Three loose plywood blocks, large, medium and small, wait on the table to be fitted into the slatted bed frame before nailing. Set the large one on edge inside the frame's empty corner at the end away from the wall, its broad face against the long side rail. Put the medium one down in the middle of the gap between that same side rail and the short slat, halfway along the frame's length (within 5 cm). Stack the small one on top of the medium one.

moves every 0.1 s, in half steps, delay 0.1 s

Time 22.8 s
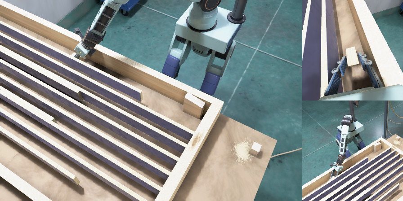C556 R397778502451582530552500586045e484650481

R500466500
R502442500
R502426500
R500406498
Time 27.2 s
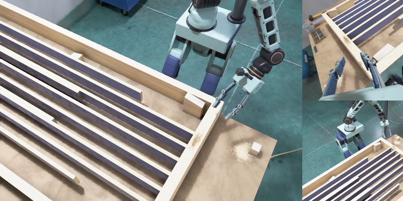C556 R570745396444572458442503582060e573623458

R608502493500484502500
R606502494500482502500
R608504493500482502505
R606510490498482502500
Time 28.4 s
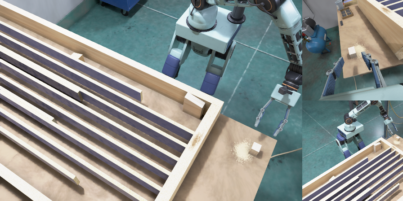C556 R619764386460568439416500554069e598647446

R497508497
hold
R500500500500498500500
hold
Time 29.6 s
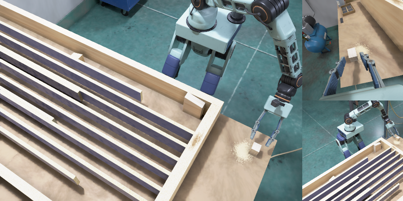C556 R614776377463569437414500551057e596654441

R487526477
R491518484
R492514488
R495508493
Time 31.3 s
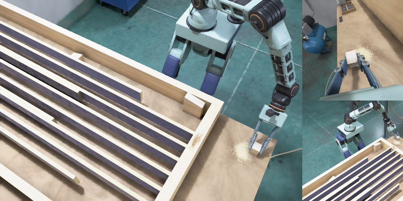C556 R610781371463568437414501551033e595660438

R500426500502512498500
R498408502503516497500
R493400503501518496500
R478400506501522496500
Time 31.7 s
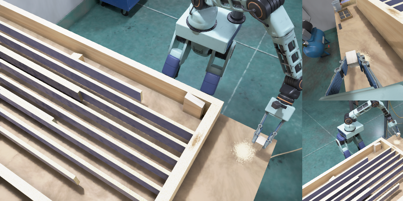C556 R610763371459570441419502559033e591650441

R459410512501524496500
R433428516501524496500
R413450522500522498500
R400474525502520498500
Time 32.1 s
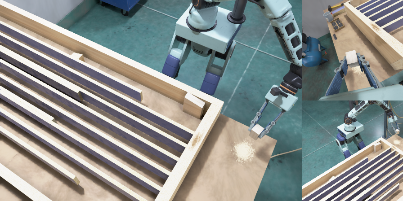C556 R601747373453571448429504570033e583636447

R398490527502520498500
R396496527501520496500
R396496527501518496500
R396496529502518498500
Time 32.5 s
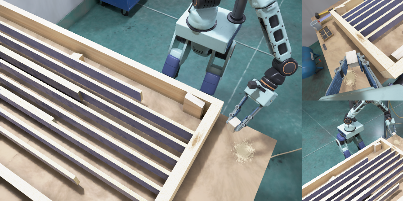C556 R576743380447573456441506581033e573628452

R400498527502518498500
R398498527502518498500
R396496529501518496500
R397496533501518496500
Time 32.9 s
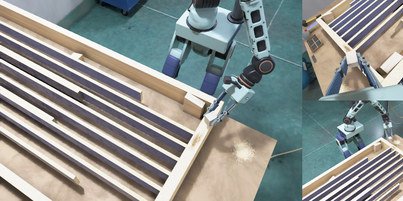C556 R554743386444575465452506588033e564623456

R398498535501518496500
R400498538500520498500
R402496538502518498500
R405498543503518497500e460488522
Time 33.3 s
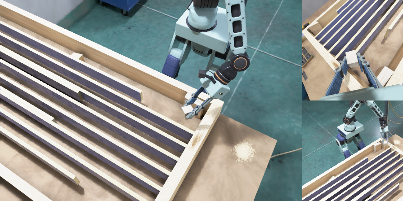C556 R532742395442576473465507593033e556618462

R404498547501518496500
R405498549500518498500
R409498550500518498500
R409500554503520497500
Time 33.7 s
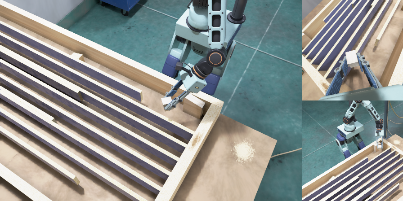C556 R514742404441578480476507597033e549616467

R412500557503518497500
R413500561500518498500
R415500563500518498500
R414500567501520496500
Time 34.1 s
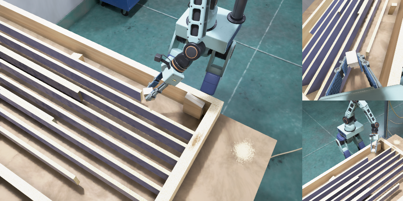C556 R495742416441580489490506599033e543614472

R418500568501518496500
R424500569500518498500
R423500573502518498500
R425500574502518498500
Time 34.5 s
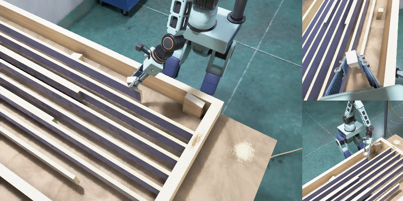C556 R475742433442582499506506600033e538612477

R424500578501518496500
R428502577501516496500
R425502580500518498500
R428502578502518498500
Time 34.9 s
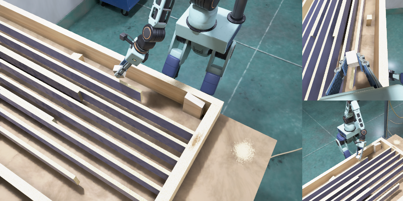C556 R459743450445583507519504598033e532612481

R428500577502516498500
R428500577500518498500
R429502575501518496500
R427504574501516496500
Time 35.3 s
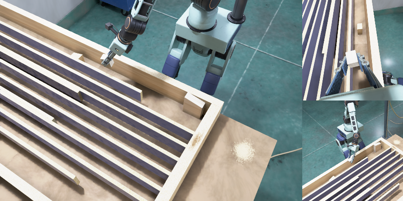C556 R443743467448584515532503595033e525614485

R425504574500516498500
R422508569502518498500
R419512562502518498500
R427514552500514498500
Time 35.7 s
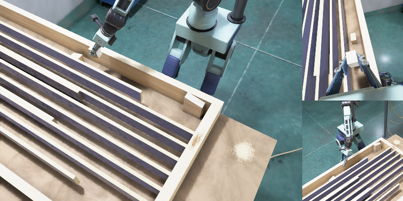C556 R426745483453586522544501590033e514618489

R438512542500512500500
R457508528500508500500
R472506514500506500500
R486502507
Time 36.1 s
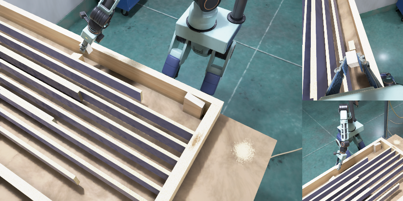C556 R414748491457586526551500586033e503624492

R495500503
hold
R500500500
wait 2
R489504506
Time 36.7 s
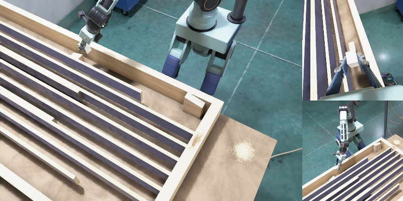C556 R413748492456586526552500585033e502625492

R477510513
R460518524500498500500
R446524533
R434534541502496500500
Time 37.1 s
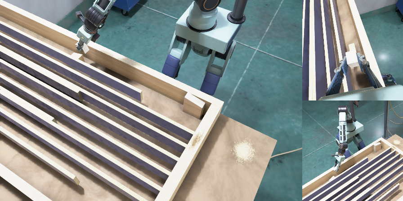C556 R408750495457586526552500586033e498627493

R434542541
R449552530
R470556516
R489544506
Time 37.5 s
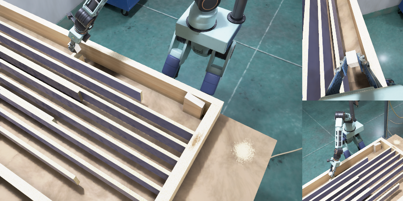C556 R396757502457586527551499586033e487638497

R498532502
R500522502
R500518500
hold
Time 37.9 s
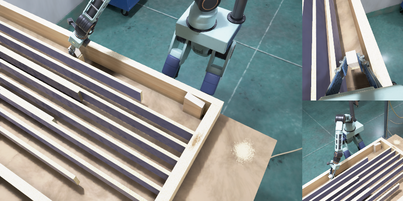C556 R394767504456586526550499586033e484643495

R500502500
hold
hold
R500502500500500500512
hold
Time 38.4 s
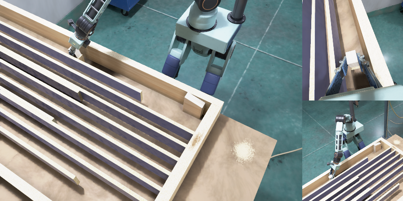C556 R394768504456586526550499586033e484644495

hold
hold
R502490498
R507478497
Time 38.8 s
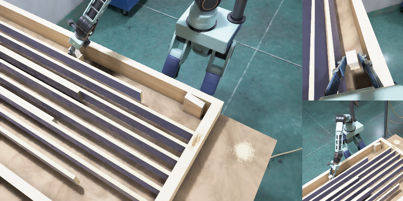C556 R394768504456586526550499586045e484644495

R512458492
R519436490
R528420484501500504514
R535408481506500510500
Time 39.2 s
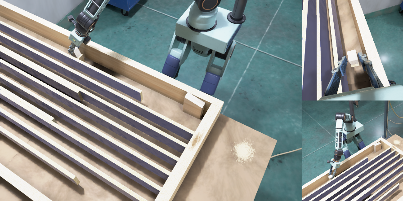C556 R396759502456586526550500587045e488637496

R536412477509500514525
R533426481509502514500
R528444486508502512507
R516464491505502507500
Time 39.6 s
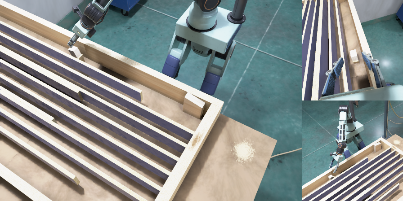C556 R404741498448580530550500586071e503625490

R508482493503502505500
R505492497
hold
hold
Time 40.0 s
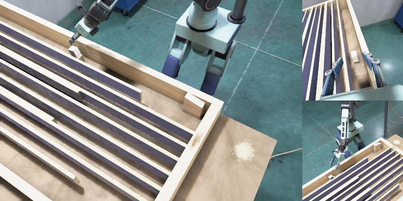C556 R406736496445577533551500586075e507622488

hold
hold
hold
hold
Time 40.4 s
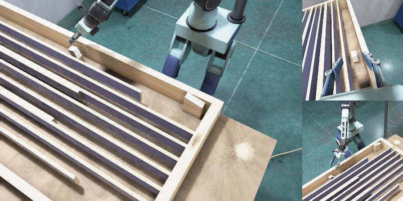C556 R406736496445577533551500586075e507622488

hold
hold
hold
hold
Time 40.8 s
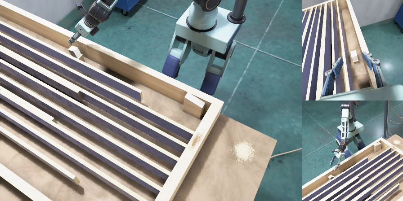C556 R406736496445577533551500586075e507622488

hold
hold
hold
hold
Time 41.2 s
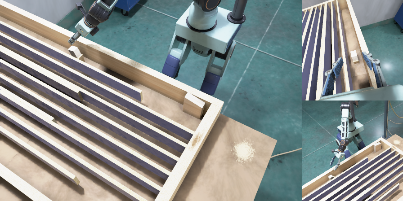C556 R406736496445577533551500586075e507622488

hold
hold
hold
hold
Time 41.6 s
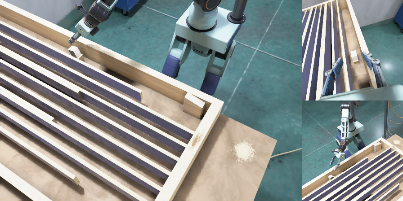C556 R406736496445577533551500586075e507622488

done
